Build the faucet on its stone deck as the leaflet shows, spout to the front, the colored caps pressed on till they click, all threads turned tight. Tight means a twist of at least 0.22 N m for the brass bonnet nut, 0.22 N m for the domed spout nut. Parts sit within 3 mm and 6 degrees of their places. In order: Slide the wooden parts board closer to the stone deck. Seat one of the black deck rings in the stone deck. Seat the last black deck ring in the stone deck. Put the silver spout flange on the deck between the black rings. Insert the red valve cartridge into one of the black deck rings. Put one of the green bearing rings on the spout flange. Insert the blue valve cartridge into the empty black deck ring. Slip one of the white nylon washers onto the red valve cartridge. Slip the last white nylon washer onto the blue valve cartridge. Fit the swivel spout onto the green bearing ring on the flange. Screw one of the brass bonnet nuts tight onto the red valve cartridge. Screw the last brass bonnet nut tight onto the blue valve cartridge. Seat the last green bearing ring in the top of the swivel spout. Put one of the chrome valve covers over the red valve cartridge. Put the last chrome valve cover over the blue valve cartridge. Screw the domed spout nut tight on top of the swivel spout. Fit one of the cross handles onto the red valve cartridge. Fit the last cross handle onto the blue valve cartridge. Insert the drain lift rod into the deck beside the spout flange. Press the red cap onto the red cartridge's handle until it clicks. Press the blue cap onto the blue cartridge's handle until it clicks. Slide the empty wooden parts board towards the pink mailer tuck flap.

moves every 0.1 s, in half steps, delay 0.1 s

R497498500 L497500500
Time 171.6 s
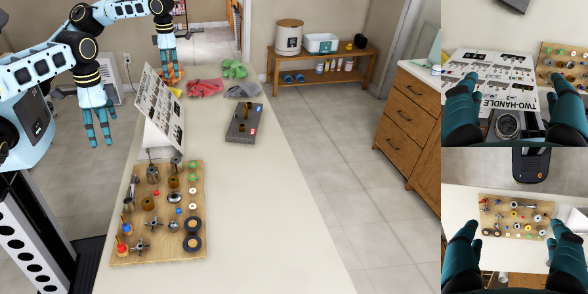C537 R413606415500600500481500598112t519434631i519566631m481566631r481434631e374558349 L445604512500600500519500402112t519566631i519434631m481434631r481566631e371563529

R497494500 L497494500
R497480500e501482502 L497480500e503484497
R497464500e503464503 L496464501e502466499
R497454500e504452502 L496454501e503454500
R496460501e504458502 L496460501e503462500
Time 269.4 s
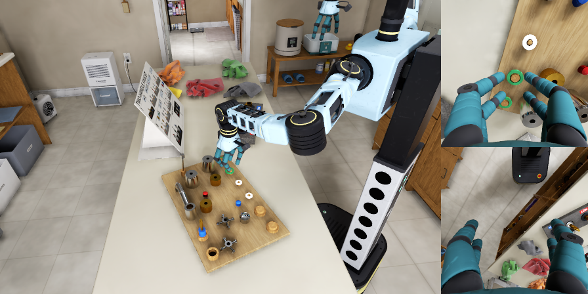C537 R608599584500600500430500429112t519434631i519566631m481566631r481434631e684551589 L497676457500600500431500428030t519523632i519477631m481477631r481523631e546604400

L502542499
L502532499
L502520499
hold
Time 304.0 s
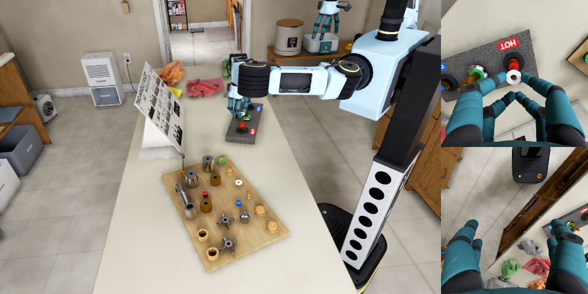C537 R608599584500600500430500429112t519434631i519566631m481566631r481434631e684550589 L508660522500600500449500414019t519516631i519481631m481496631r481508631e517589448

hold
hold
hold
L502512499
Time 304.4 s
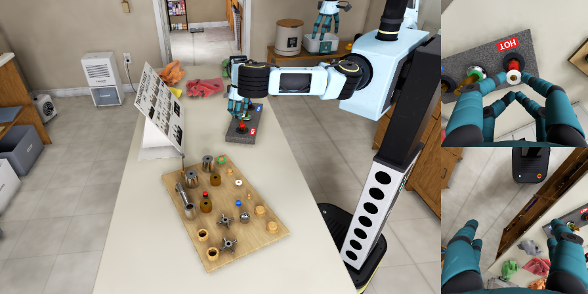C537 R608599584500600500430500429112t519434631i519566631m481566631r481434631e684550589 L508662522500600500449500414019t519516631i519481631m481496631r481508631e517590448

L502528499
L502540499
L502544499e499506514
L502540499e499504514
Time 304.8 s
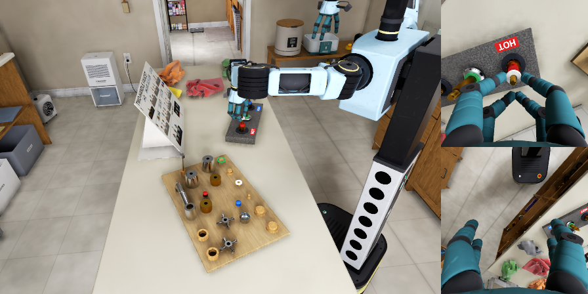C537 R608599584500600500430500429112t519434631i519566631m481566631r481434631e684550589 L508666522500600500449500414019t519516631i519481631m481496631r481508631e517591448

L502532499t500496499i500506498m500506497r500495498e499504511
L502520499t500499499i500502499m500502499r500498499e498510507
Lt500501500i500499500m500499500r500501500e500504506
Lt500503500i500497500m500497500r500503500
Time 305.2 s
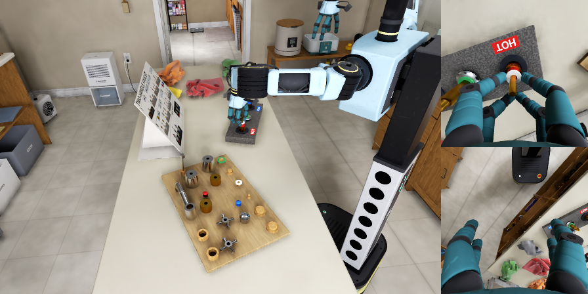C537 R608599584500600500430500429112t519434631i519566631m481566631r481434631e684551589 L508671522500600500449500414020t519516631i519480631m481495631r481508631e516592450

Lt500505500i500495500m500495500r500505500
Lt500510500i500490500m500482500r500514500
Lt500506500i500494500r500513500
Lt500502500i500499500
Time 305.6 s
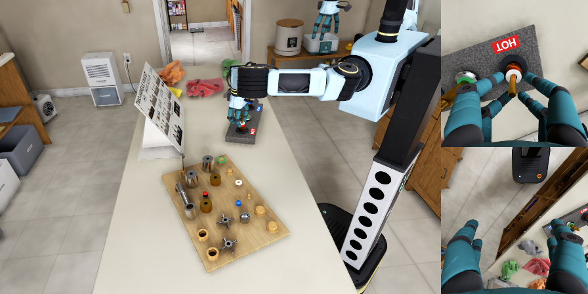C537 R608599584500600500430500429112t519434631i519566631m481566631r481434631e684551589 L508671522500600500449500414034t519524631i519474631m481486631r481516631e516592450

L503496497i500503500r500505500
L503484497
L502466499
L502440499
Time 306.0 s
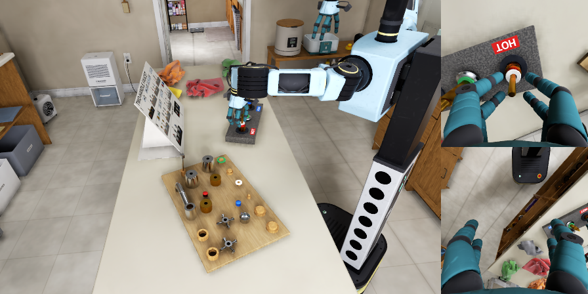C537 R608599584500600500430500429112t519434631i519566631m481566631r481434631e684551589 L508670522500600500449500414033t519524631i519475631m481476631r481523631e517592450

L502420499i500501500
L502416499
L502426499
L502450499
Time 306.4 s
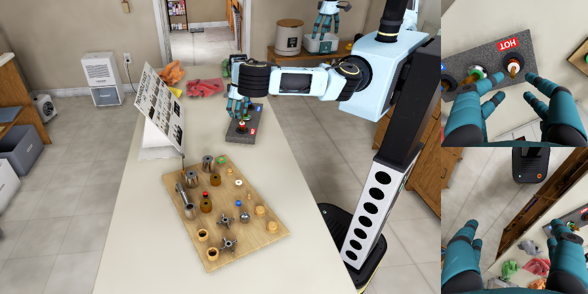C537 R608599584500600500430500429112t519434631i519566631m481566631r481434631e684551589 L508659522500600501449500414032t519524631i519476631m481476631r481523631e517589447

hold
hold
hold
hold
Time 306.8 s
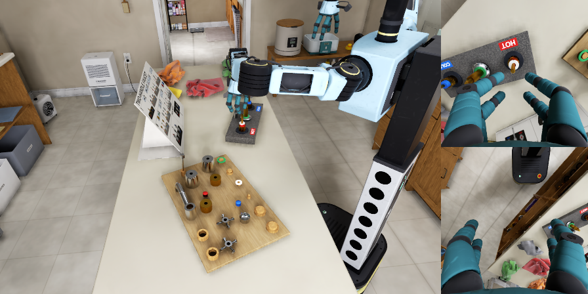C537 R608599584500600500430500429112t519434631i519566631m481566631r481434631e684551589 L508654522500600500449500414032t519524631i519476631m481476631r481523631e517587447

L501500476500496500500t500501500m500499500r500501500
L497500450500490500500
L495500413500482500500
L490500386500478500500
L489502368500476500500
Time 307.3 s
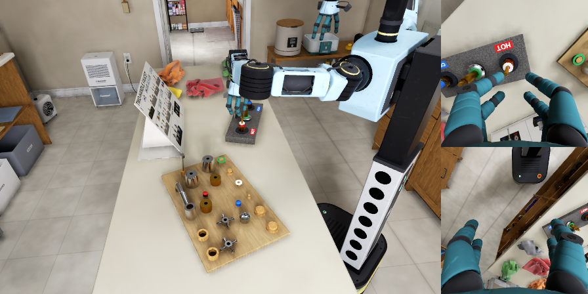C537 R608599585500600500430500429112t519434631i519566631m481566631r481434631e684551589 L508654516500600500453500412033t519525631i519476631m481475631r481524631e518589441

L488504361499474498500
L488504358497472500500
L488504358497472500500
L488502358497472500500
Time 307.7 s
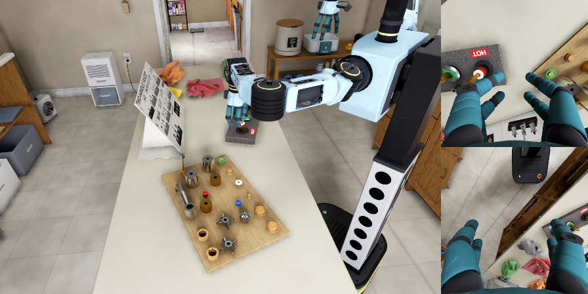C537 R608599584500600500430500429112t519434631i519566631m481566631r481434631e684551589 L506655498500600501464501407033t519525631i519476631m481475631r481524631e526594421

L490502357499472498500
L488504356497472500500e593552414
L488504356497474500500
L487508357497474500500
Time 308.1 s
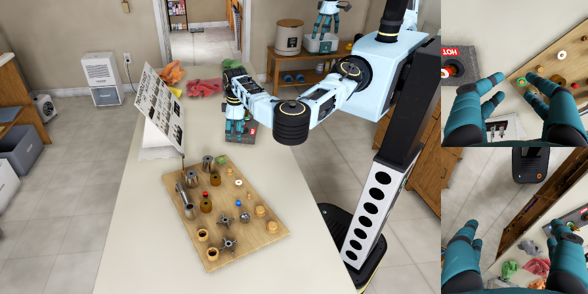C537 R608599584500600500430500429112t519434631i519566631m481566631r481434631e684551589 L504655473500600501480501402033t519525631i519476631m481475631r481524631e539602405

L490514360497474500500
L490536373498476501500e583530459
L493560389497478500500e569524471
L496580420498484501500e548520483
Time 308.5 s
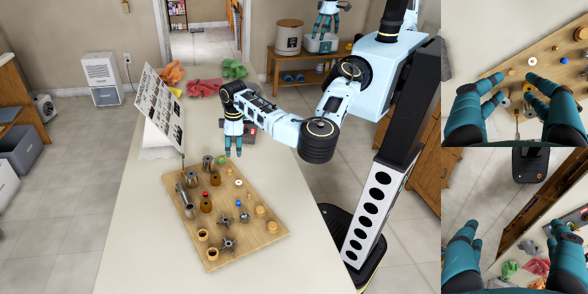C537 R608599584500600500430500429112t519434631i519566631m481566631r481434631e684552589 L501658451500600501494501400033t519525631i519476631m481475631r481524631e554608396

L497586450
L499570474498496501500
L501548489
L503526497
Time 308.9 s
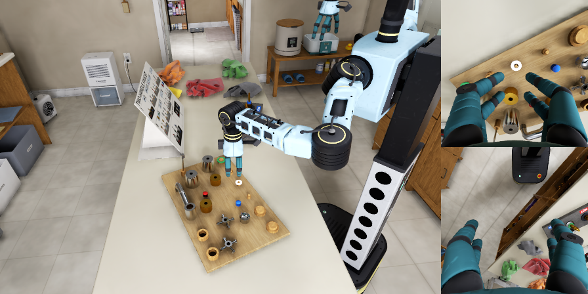C537 R608599584500600500430500429112t519434631i519566631m481566631r481434631e684551589 L500670441500600500501500400033t519525631i519476631m481475631r481524631e560610394

L503512500
hold
hold
hold
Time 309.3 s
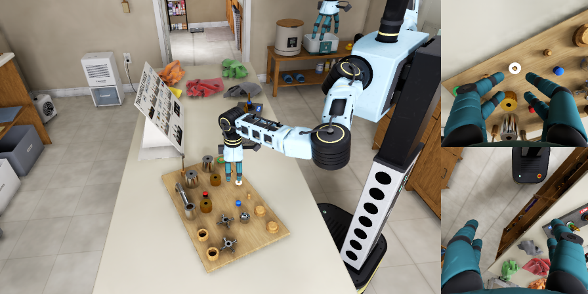C537 R608599584500600500430500429112t519434631i519566631m481566631r481434631e684551589 L500674441500600500501500400033t519525631i519476631m481475631r481524631e560610394

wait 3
L503498500
hold
hold
L504522499
L504544499
L504558499
L504554499e493502504
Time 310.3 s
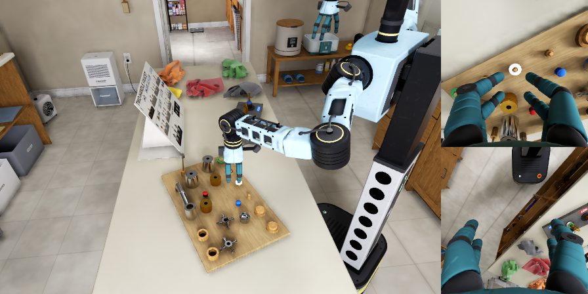C537 R608599584500600500430500429112t519434631i519566631m481566631r481434631e684551589 L501677441500600500501500400033t519525631i519476631m481475631r481524631e560610394

L504536499e495506504
hold
hold
Lt500496500i500505500m500505500r500495500
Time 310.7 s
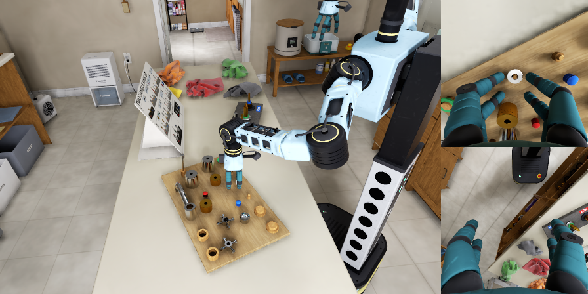C537 R608599584500600500430500429112t519434631i519566631m481566631r481434631e684551589 L501684441500600500501500400033t519525631i519476631m481475631r481524631e559610394

hold
Lt500496500i500505500m500505500
Lt500496500i500505500m500505500r500495500
Lt500496500i500505500m500505500r500495500
